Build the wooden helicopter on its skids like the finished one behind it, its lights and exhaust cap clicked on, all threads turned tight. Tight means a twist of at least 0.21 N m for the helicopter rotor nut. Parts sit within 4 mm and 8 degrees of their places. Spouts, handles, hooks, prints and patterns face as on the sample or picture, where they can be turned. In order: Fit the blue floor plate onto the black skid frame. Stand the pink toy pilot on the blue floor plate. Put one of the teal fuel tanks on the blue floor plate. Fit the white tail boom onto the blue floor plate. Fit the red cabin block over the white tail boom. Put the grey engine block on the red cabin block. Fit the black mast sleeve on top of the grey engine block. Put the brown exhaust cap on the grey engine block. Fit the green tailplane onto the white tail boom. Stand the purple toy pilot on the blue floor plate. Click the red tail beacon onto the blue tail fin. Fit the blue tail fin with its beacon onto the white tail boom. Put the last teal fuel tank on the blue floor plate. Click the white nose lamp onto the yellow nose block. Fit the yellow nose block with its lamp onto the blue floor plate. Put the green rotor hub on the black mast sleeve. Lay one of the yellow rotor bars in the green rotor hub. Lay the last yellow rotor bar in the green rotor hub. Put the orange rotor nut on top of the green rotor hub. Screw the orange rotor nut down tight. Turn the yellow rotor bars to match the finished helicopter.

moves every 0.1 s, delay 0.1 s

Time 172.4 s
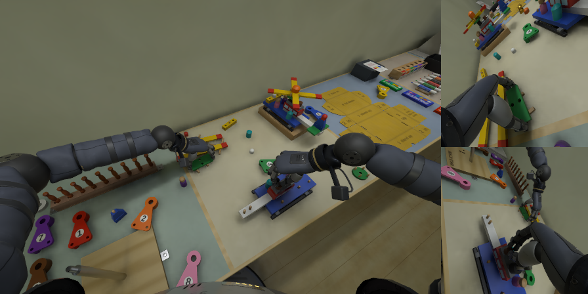C552 R550626314500600501405500532004t514537624i524557626m506556625r490540566l479539560e636574262 L483651350500600500417500445086t514503625i524401626m506401626r490457556l478459551e399582294 E500552

R500512499
R500509499t504501501i499499500
R500505500i499498500
R500502499t504496501i499502499m501505500 L500499501
Rt504486500i500512499m500513500 L501493500
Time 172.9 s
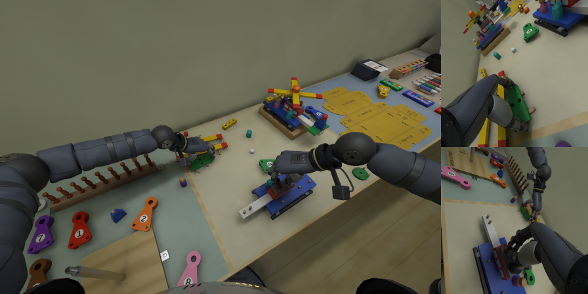C552 R550625314501600500405501532005t515538625i524559626m506557625r490540566l479539560e636573261 L483650349500600500417500445086t514503625i524401626m506401626r490457556l478459551e399582293 E500552

R499503499t504483500i500513498m500512500 L502485498500502500500e498490503
Rt503482500i500508499 L507477491500509500500
Rt499492500i500501500 L514472482500516500500t502473501
Rt497501500i500498501 L520472475500521500500
Rt497504500 L523475471499525500500
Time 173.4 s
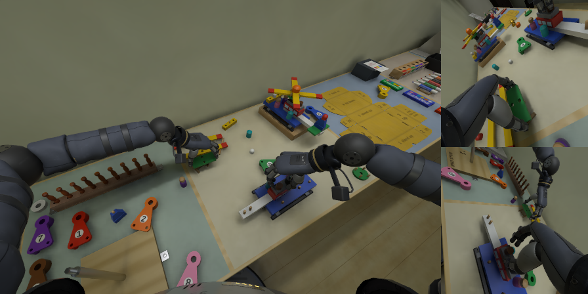C552 R549626313500600500405500532033t517521625i524570625m506569625r490540566l479539560e636574261 L489638342500600500407500464086t515503625i524401626m506401626r490457556l478459551e399576295 E500552

Rt498504500 L525483469499528500500
R500499500 L525490468499528500500
R500492500t499501500 L525493468500528500500
R500483501 L525494469500528500500
R501474505 L525495468499527500500e524500514
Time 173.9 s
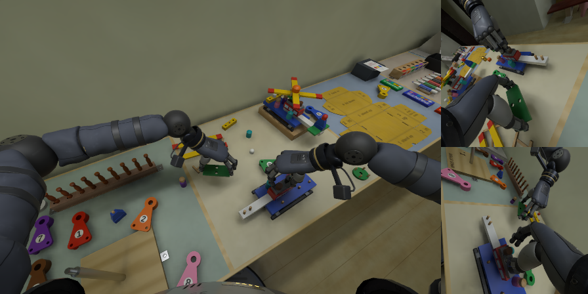C552 R549624313500600500405500532029t515525624i524569626m506569625r490540566l479539560e636573261 L501632327499600500401499510086t515503625i524401626m506401626r490457556l478459551e405576300 E500552

R502468510t500496500i500504500m500504500 L524495468499527500500
R504470517t500494500i500506500m500507500 L524495469500528500500
R505477523m500506500 L525495469500528500500
R505490528 L525497469499527500500
R505503530 L524500469499526500500
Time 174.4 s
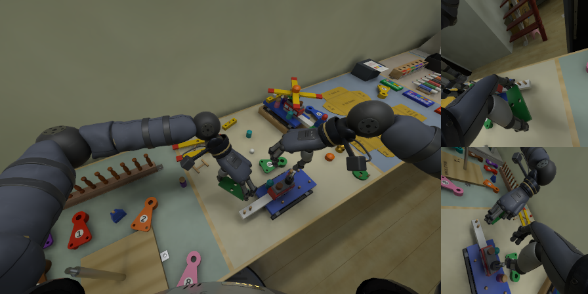C552 R551609324500600500405500532041t515519624i524575626m506575625r490540566l479539560e634571267 L516629308499600500422499563086t515503625i524401626m506401626r490457556l478459551e423577308 E500552

R505509525 L521504473500523500500e534502508
R504508518 L517506478500520500500
R502504509 L511508485500513500500
R500501503 L506509491500506500500
L502507497500502500500
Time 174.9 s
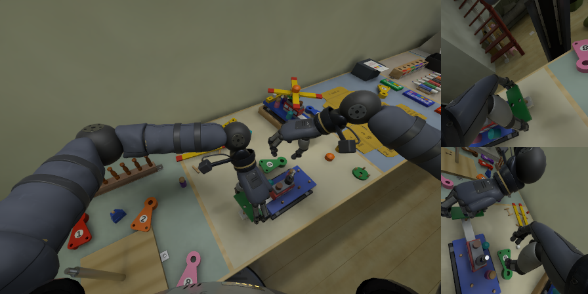C552 R553612332500600500405500532041t515519624i524575626m506575625r490540566l479539560e631574271 L524633298499600500445499584086t515503625i524401626m506401626r490457556l478459551e436579311 E500552

L500503499
hold
hold
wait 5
L500500498500501500500
hold
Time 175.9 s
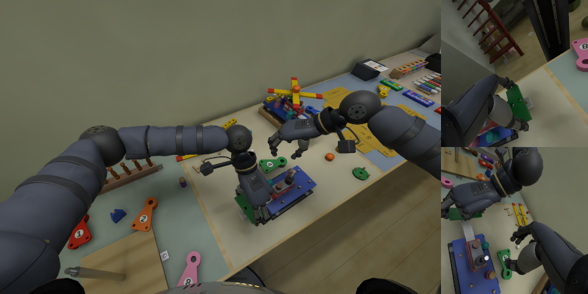C552 R553612332500600500405500532041t515519624i524575626m506575625r490540566l479539560e631574271 L524633298499600500445499584086t515503625i524401626m506401626r490457556l478459551e437580311 E500552

hold
hold
L500503499501500500500
R500500500 L499506498t500474501
L499508498501500501500
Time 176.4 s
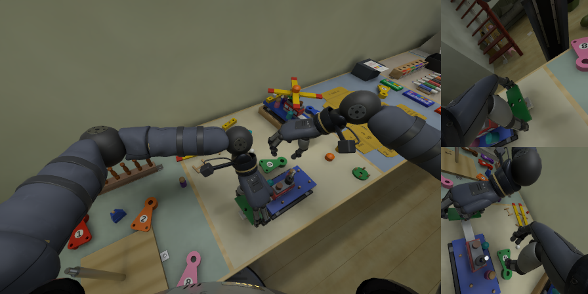C552 R553612332500600500405500532041t515519624i524575626m506575625r490540566l479539560e631574271 L524635297499600501446499584086t515503625i524401626m506401626r490457556l478459551e437580310 E500552

L500508499
L500508500
L500508500
L500508500
L500507500
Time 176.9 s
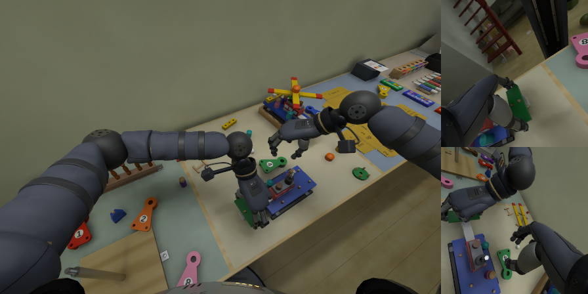C552 R553612332500600500405500532041t515519624i524575626m506575625r490540566l479539560e632574271 L524639297498600502446498584086t514503625i524402626m506401626r490457556l478459551e438582310 E500552

L500504500
hold
hold
L499499501
L498499502
hold
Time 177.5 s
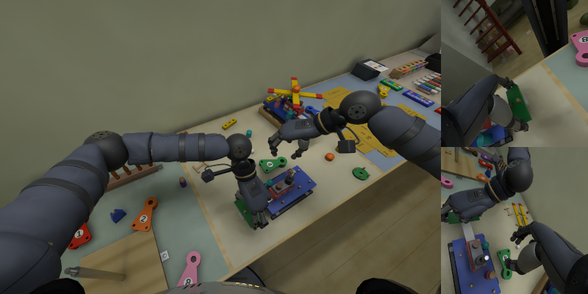C552 R553612332500600500405500532041t515519624i524575626m506575625r490540566l479539560e631574271 L524640297498600502446498584086t514503625i524402626m506401626r490457556l478459551e438583309 E500552

hold
hold
L500500500t501487501i500508501m500507500
Lt499500500i500501500m500501500
Lt500501500i500498500m500498500
Lt500502500m500497500
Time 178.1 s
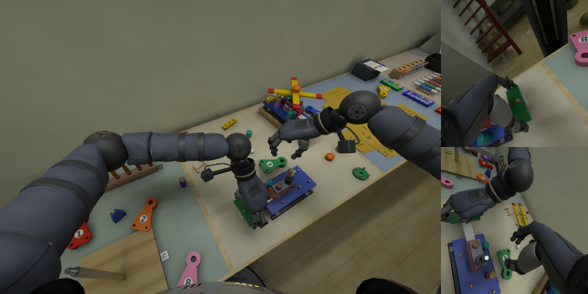C552 R553612332500600500405500532041t515519624i524575626m506575625r490540566l479539560e632574271 L524640297498600502446498584090t514506624i524401626m506400626r490457556l478459551e437583309 E500552

L500500500t500502500i500496500m500496500
Lt500502500m500497500
Lt500502500r500501502l500501501
Lt501502500i500499500m500499500r500502505l500502505
Lt501502500m500499500r500501504l500501504
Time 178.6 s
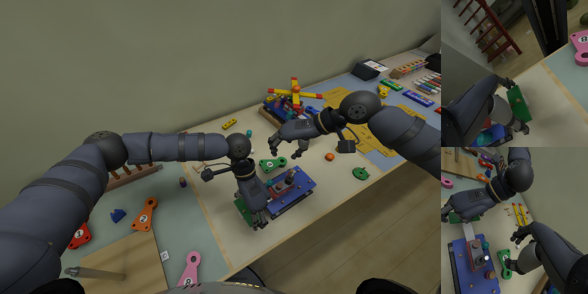C552 R553612332500600500405500532041t515519624i524575626m506575625r490540566l479539560e631574271 L524640297498600502446498584096t514508624i524397625m506396626r490457557l478459551e437583309 E500552

Lt501502500r500502506l500501503
L499496500r500501505l501501504
L499488501500499499500l501501504
L495480508500496499500t500490501i500508501m500507500r500500503l501500504
L487475518501492499500t500486501i500511501m500511500e481483503
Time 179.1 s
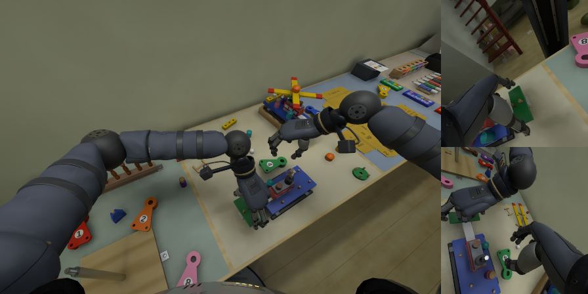C552 R553612332500600500405500532041t515519624i524575626m506575625r490540566l479539560e631574271 L523635299499600502444498583095t515508624i524398626m506397626r490459565l479461559e435581310 E500552

L480478529502488498500t500487500m500511499
L474486538502485498500t500490499i500504498m500511499
L471496543502483498500t500489500i500505499m500512500
L470501545503482498500t500486500i500509499m500512500
R496501500500501500500 L471503544503482498500t500487500i500511500m500512500e473496491
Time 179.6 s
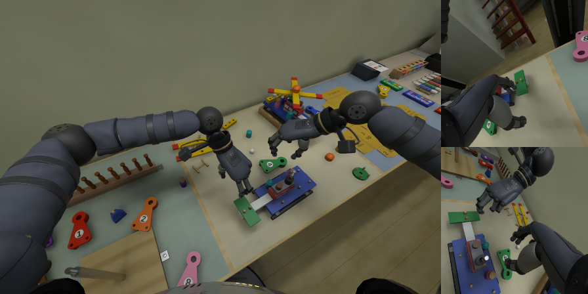C552 R553612332500600500405500532041t515519624i524575626m506575625r490540566l479539560e632574271 L509629319502600506423497564058t515487625i524412626m506417625r490459566l479461560e419576307 E500552

R487503499500502500500 L471504544503482499500i500511500m500511500e476495491
R475506498500503500500 L471504544504482499500t500498500i500511500m500505500e479497491
R464509498500505500500 L470504544504482499500t500499500i500505500m500504500e481498491
R455511498500506500500 L470503544504482499500t500502500i500501500m500501500e484498492
R449512498500507500500 L470503544504482499500t500491498i500504499m500506499r500500499l500500499e487499493
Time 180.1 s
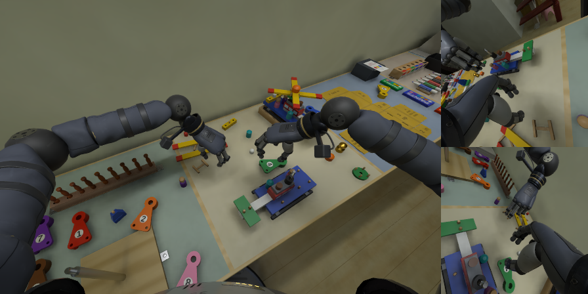C552 R538616331500600500408500539041t515519624i524575626m506575625r490540566l479539560e625580279 L493631343501599513406496534039t515480624i524425626m506427625r490459566l479461560e408574302 E500552

R447512497500507500500 L471504544504482498500t500499500i500503500m500501500r500501500l500501500e490500494
R447512497501507500500 L471504544504482498500t500491499i499506499m500504499r500500499l500500499e493500496
R447512497501508500500 L471503544504482499500t500503501i500500501m500498501r500500501l500500501e496501497
R447513497500508500500 L471503544504482499500i500499500e499501499
R447513497500507501500 L472504543503482499500e502500501
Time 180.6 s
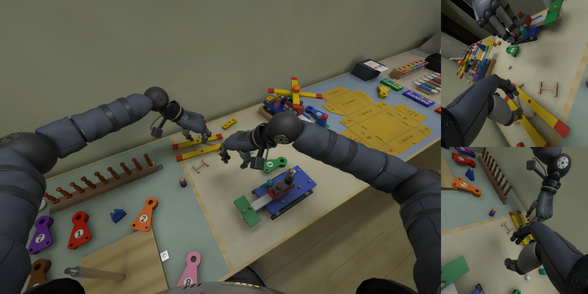C552 R509623329500600500414501551041t515519624i524575626m506575625r490540566l479539560e604591293 L476633368498598519400498500033t515476624i523428626m506429625r490460566l479461560e405575300 E500552

R447513497500507501500 L472507543503482499500e505500503
R447513497501507500500 L474510541504483499500
R447512497501507500500 L476514537504484500500l500500499
R450512496500507500500e451510509 L482517528503488501500
R454511497500507500500e455507506 L490517516502494501500
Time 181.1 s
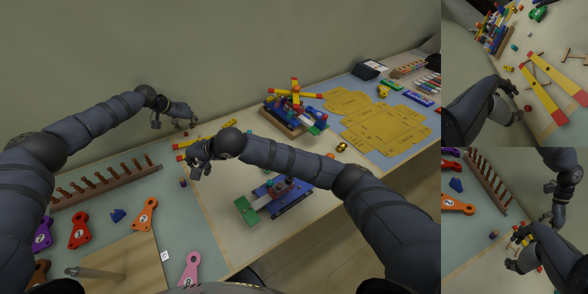C552 R483629327500600500421500561041t515519624i524575626m506575625r490540566l479539560e583599300 L463638387493597522404500472035t515478625i524428625m506428626r490460567l478461560e409576302 E500552

R466511498501505500500e466507502 L498513506501498500500
R481513498e482507498 L500507501501499500500
R492512499500501501500
hold
R500502500
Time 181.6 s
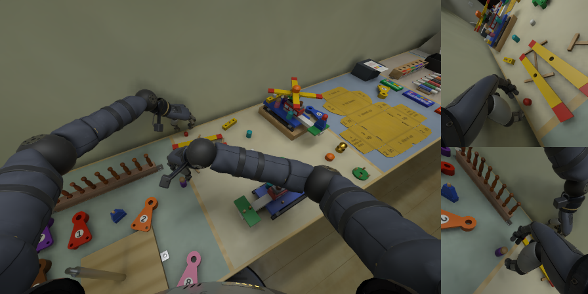C552 R470636326500600499425500566041t515519624i524575626m506575625r490540566l479539560e567602300 L461643390492597523405500468035t515478625i524428625m506428626r490460567l478461559e412579303 E500552

hold
hold
hold
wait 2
R499505498501500499500
R497511497
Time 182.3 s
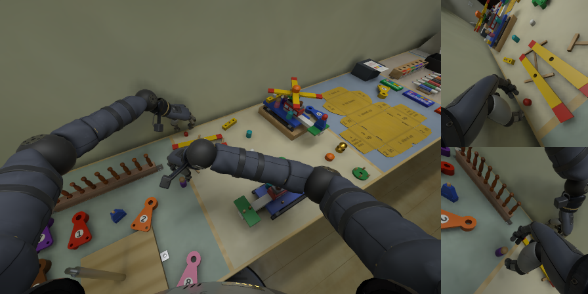C552 R470637326500600500425500566041t515519624i524575626m506575625r490540566l479539560e567603300 L461643390492597523405500468035t515478625i524428625m506428626r490460567l478461559e411578303 E500552

R497517497
R499520498
R500521499
R500520500
R500516500
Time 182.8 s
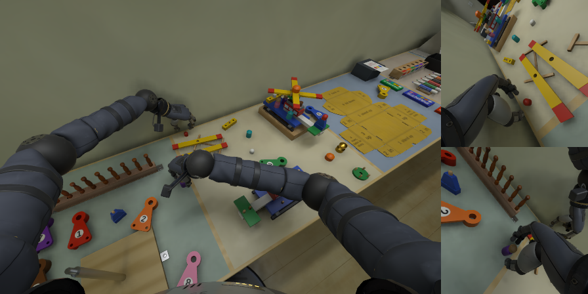C552 R469647326501600500425500566041t515519624i524575626m506575625r490540566l479539560e566607297 L461643390492597523405500468035t515478625i524428625m506428626r490460567l478461559e411578303 E500552

R500511499
hold
hold
R500500501
Rt500510500i500491500m500492500
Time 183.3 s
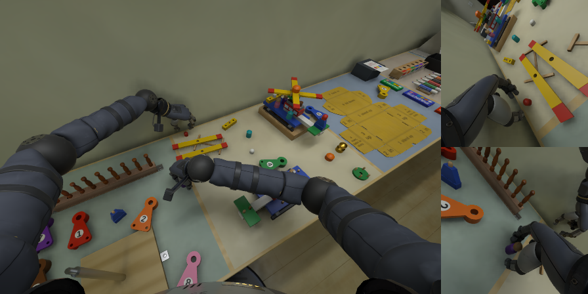C552 R469650325501600500425500566041t515519624i524575626m506575625r490540566l479539560e567608296 L461643390492597523405500468035t515478625i524428625m506428626r490460567l478461559e411578303 E500552

Rt500511500i500488500m500488500
Rt500502500i500498500m500498500
Rt501513497i499494498m500495498r500500499l500500499
Rt500503500i500497500m500497500r499500500l499500500
Rt501511497i499492498m500493498r500500499l500500499
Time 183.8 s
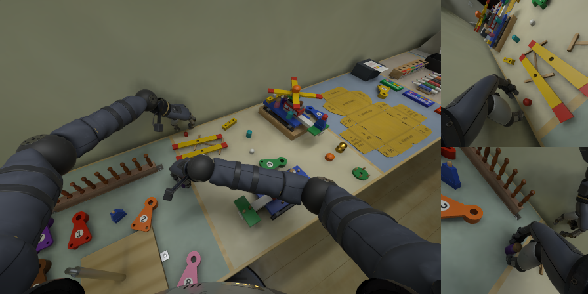C552 R469650326501600500425500566021t515531624i523566625m506567624r490540566l479539559e566608296 L461643390492597523405500468035t515478625i524428625m506428626r490460567l478461559e411579303 E500552

Rt503524491i498485496m500488496r500500497l500501498
Rt505536482i497480492m499484492l501501497
Rt504531485i498483494m499487494r500500497
Rt503529488m499486495r500500497l501501498
Rt502521492i498486495m500490496l501501498
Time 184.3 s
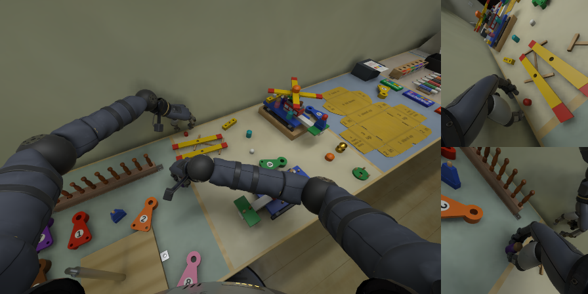C552 R469650326501600500425500566015t516533623i524564625m505563624r490540562l479540556e566608296 L461643390492597523405500468035t515478625i524428625m506428626r490460567l478461559e411579303 E500552

Rt501513496i498490497m501494498r500500497l500500498
Rt501509497i498493498m501496499l500500498
R501496500t500505499i499495499m501499500r500501497l500500498
R501488500500501500500t500503499i499496499l500501498
R505479503500503500500t500505499
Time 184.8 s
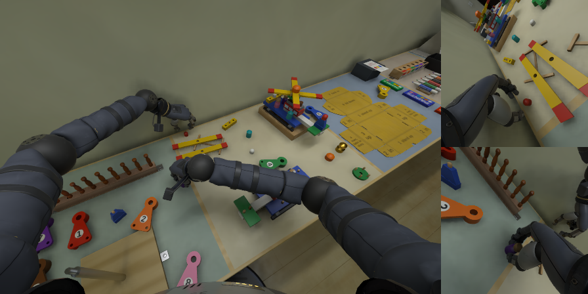C552 R469648326500600500425500567018t515531624i524563625m506564625r490541558l478541553e567607296 L461643390492597523405500468035t515478625i524428625m506428626r490460567l478461559e411579303 E500552

R512470507500505500500r500501499l500501499e508488509
R520466512500508500500t501507498e513486510
R527466516500511500500t501508498i499495499r500501499
R534471517500514500500t501509498m500498499r499501499l500500499
R539477517500517500500t502510498i498494499m500497499
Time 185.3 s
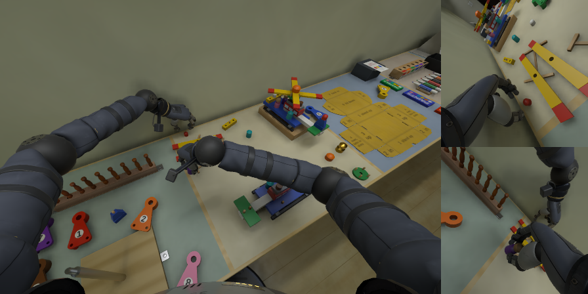C552 R481631332500600501438499578018t515531624i524563626m506564625r490542557l478542552e574602300 L461643390492597523405500468035t515478625i524428625m506428626r490460567l478461559e412579303 E500552

R544481516500518500500t502510497i498493498m500496498
R547482512499518500500r500501499
R548483508499517499500t501507498i499494498m500497499e529493495
R548484506500517499500m500498500e529492494
R547484502500517500500t501510497i499493498m500497499e529493492
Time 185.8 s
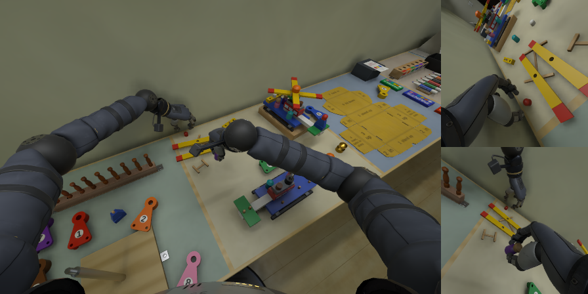C552 R506621339500600500467500594018t515531624i524563625m506564624r490543556l478542551e589598297 L461643390492597523405500468035t515478625i524428625m506428626r490460567l478461559e411579303 E500552

R547484496500516500500t501511497
R548485492500515499500
R548486490500514499500t501510497
R548487488499514500500
R548487486499514500500
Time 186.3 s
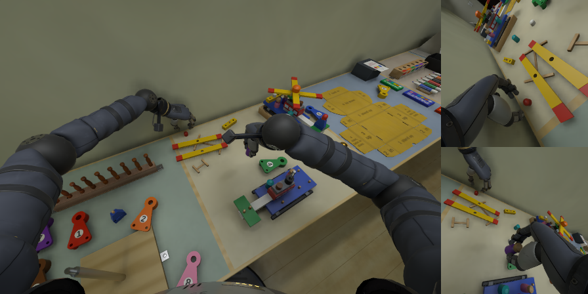C552 R532613335500600500495499600017t515531624i524563625m506563624r490543556l478542551e606595289 L461643390492597523405500468035t515478625i524428625m506428626r490460567l478461559e411578303 E500552

R547487484500513499500e533487478
R546487483500513499500e533484476
R545490481499512500500
R543493481499511500500
R538503483500510499500
